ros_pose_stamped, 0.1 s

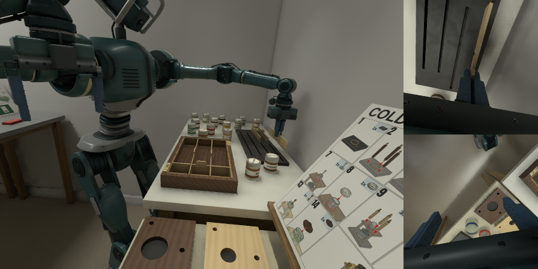R 259 -361 263, -1 0 -100, 26 97 0, 110. L 625 295 102, 0 0 -100, 91 42 0, 3. Base. Camera 649 -575 347, -39 86 -32, 90 43 5
right_pose: {position: {x: 0.2586, y: -0.3611, z: 0.2632}, orientation: {x: -0.131, y: -0.991, z: 0.001, w: 0.003}}
right_gripper: {position: 0.1100}
left_pose: {position: {x: 0.6245, y: 0.2948, z: 0.1017}, orientation: {x: -0.539, y: -0.843, z: 0.000, w: 0.000}}
left_gripper: {position: 0.0035}
base: {forward: 0.0000, left: 0.0000, turn_left: 0.000}

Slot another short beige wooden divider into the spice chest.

right_pose: {position: {x: 0.2584, y: -0.3609, z: 0.2628}, orientation: {x: -0.131, y: -0.991, z: 0.001, w: 0.003}}
left_pose: {position: {x: 0.6043, y: 0.2703, z: 0.1219}, orientation: {x: -0.482, y: -0.876, z: 0.004, w: 0.003}}
left_gripper: {position: 0.0005}
